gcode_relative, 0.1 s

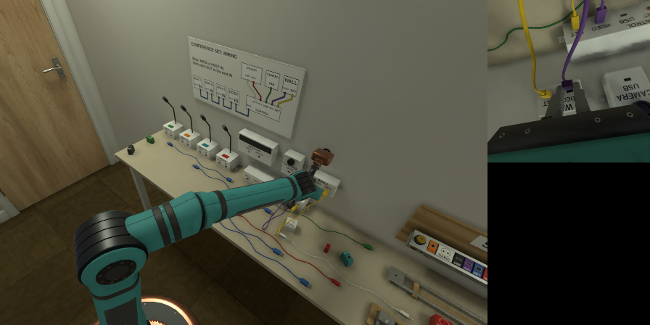R 855 -86 177, 72 14 -68, -19 98 0, 19. Base. Camera 180 -367 880, 53 54 -65, 74 -67 5

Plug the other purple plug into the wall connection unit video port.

G91 G1 X2.3 Y-0.2 Z0.5 A0.0 B0.0 C0.0 S9.4
